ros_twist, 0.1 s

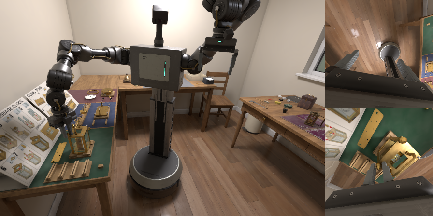R 633 -274 152, -1 2 -100, -99 13 1, 19. L 425 375 513, 0 0 -100, 0 -100 0, 110. Base. Camera 1091 357 647, -85 -25 -46, -31 95 5

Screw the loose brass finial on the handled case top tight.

right_twist: {linear: {x: -0.004, y: -0.005, z: -0.005}, angular: {x: 0.01, y: -0.04, z: 2.20}}
right_gripper: {position: 0.019}
left_twist: {linear: {x: 0.000, y: 0.000, z: 0.000}, angular: {x: 0.00, y: 0.00, z: 0.00}}
left_gripper: {position: 0.110}
cmd_vel: {linear: {x: 0.000, y: 0.000}, angular: {z: 0.00}}
